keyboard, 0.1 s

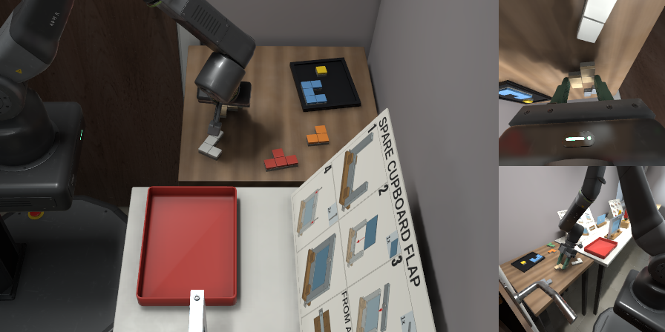R -29 996 989, 6 83 56, -99 0 11, 47. Base. Camera 1033, 2 78 63, 100 -2 0

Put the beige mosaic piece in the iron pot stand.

> d14 r8 w6 q1 x10
